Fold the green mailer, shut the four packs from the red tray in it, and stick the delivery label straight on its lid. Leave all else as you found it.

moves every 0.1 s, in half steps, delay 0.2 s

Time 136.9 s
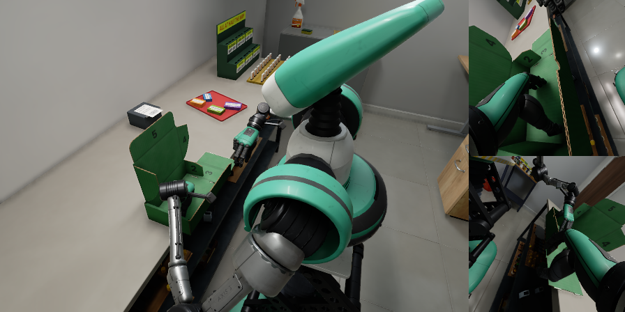C538 R517673453482594471451466420045t515517625i521577626m504577625r490538558l479538554e615641474 L467681403489599502491501400096t516511622i521394624m504393625r487393622l472396602e488649299

R426500509500494500500
R418500515500494500500
R421500504500496500500
R428500483500494500500
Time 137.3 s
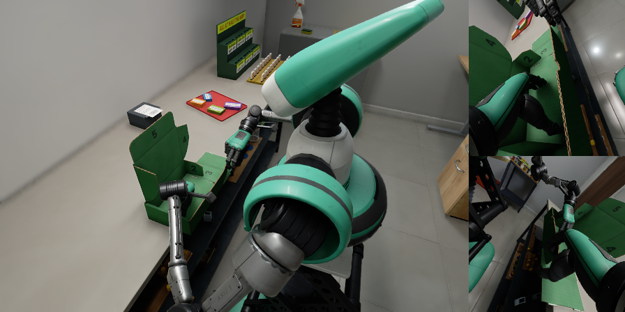C538 R506674451483594471454466418045t515517625i521577626m504576625r490538558l479538554e602642482 L467681403489599502491501400096t516511622i521394624m504394625r487393622l472396602e488649299

R437500466500494500500
R452498458500494500500
R466500452
R482500449500496503500
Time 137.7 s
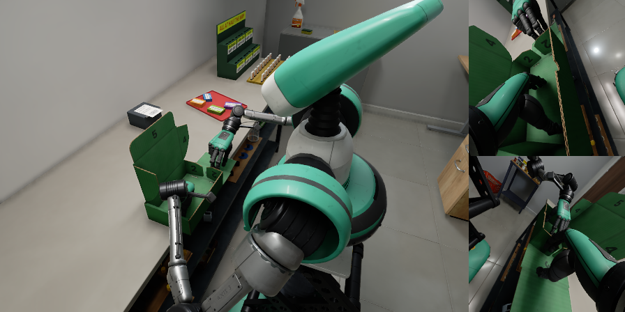C538 R492674446485594470458466416045t515517625i521577626m504576625r490538558l479538554e588647483 L467681403489599502491501400096t516511622i521394624m504394625r487393622l472396602e488649299

R493500446
R507500444500498500500
R518502447
R515500466
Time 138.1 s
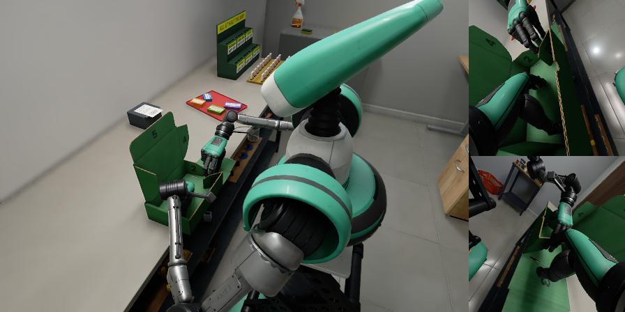C538 R489673436485594470460466415045t515517625i521576626m504577625r490538558l479538554e585650481 L467681403489599502491501400096t516511622i521394624m504394625r487393622l472396602e488649299

R503500492
R485500522 Lm501507503
R475500549
R484500567500502500500
